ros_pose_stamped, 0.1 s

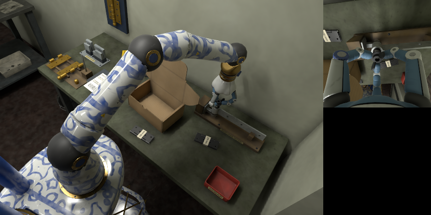R 551 -321 107, 0 -1 -100, -77 -64 1, 26, tips 0 -21 133, 18 10 133, -18 10 133. Base. Camera -105 -333 810, 58 24 -78, 42 -91 4
pose: {position: {x: 0.5506, y: -0.3207, z: 0.1067}, orientation: {x: 0.906, y: -0.423, z: 0.002, w: 0.005}}
gripper: {position: 0.0256}
thumb: {thumb_x: 0.0000, thumb_y: -0.0205, thumb_z: 0.1325}
index: {index_x: 0.0183, index_y: 0.0100, index_z: 0.1332}
middle: {middle_x: -0.0185, middle_y: 0.0098, middle_z: 0.1333}
base: {forward: 0.0000, left: 0.0000, turn_left: 0.000}

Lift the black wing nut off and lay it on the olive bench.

pose: {position: {x: 0.5349, y: -0.3328, z: 0.1208}, orientation: {x: 0.926, y: -0.378, z: 0.002, w: 0.005}}
gripper: {position: 0.0108}
thumb: {thumb_x: 0.0000, thumb_y: -0.0143, thumb_z: 0.1294}
index: {index_x: 0.0075, index_y: 0.0044, index_z: 0.1268}
middle: {middle_x: -0.0076, middle_y: 0.0043, middle_z: 0.1269}
base: {forward: 0.0000, left: 0.0001, turn_left: 0.000}
